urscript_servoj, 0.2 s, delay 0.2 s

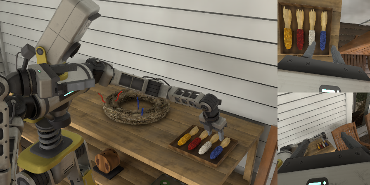R joints 59 44 14 125 -74 83 13, 336 -193 582, 48 87 -7, 87 -48 -4, 110. L joints 60 38 -51 65 -143 95 85, 574 407 128, 12 38 -92, 95 -32 0, 52. Torso joints 472. Base. Camera 824 -755 864, -44 79 -42, 87 48 0
servoj([1.0284, 0.7763, 0.2484, 2.1773, -1.2976, 1.4428, 0.2187]) # right
rq_move(0) # right
servoj([1.0546, 0.6669, -0.8882, 1.1273, -2.4884, 1.6667, 1.4914]) # left
rq_move(135) # left
set_torso([0.472])
set_base([0.000, 0.000, 0.0000])

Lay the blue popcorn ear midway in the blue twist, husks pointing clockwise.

servoj([1.0547, 0.5854, -0.9351, 0.9461, -2.5084, 1.5992, 1.6198]) # left
set_base([0.000, 0.000, -0.0001])
